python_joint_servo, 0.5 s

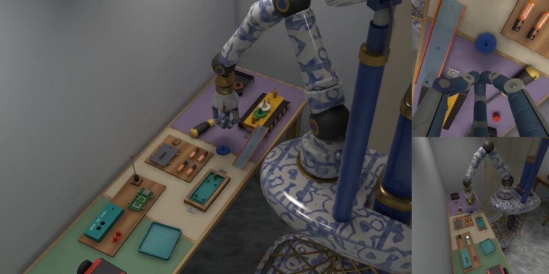R joints 32 30 27 123 -24 33 18, 433 -55 858, -1 1 -100, 100 -7 -1, 1, tips 0 -10 147, 7 4 148, -6 3 147. Torso joints 530. Base. Camera -288 1042 2102, 42 -57 -70, -84 -55 -6
arm.servo_j([0.553, 0.526, 0.473, 2.145, -0.427, 0.572, 0.306])
arm.gripper.move(0.001)
arm.move_thumb(0.000, -0.010, 0.147)
arm.move_index(0.007, 0.004, 0.148)
arm.move_middle(-0.006, 0.003, 0.147)
torso.move(0.530)
base.move(0.000, 0.000, 0.000)

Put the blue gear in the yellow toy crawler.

arm.servo_j([0.326, 0.518, 0.303, 2.175, -0.310, 0.495, 0.836])
arm.gripper.move(0.017)
arm.move_thumb(0.000, -0.016, 0.146)
arm.move_index(0.014, 0.008, 0.147)
arm.move_middle(-0.014, 0.008, 0.146)
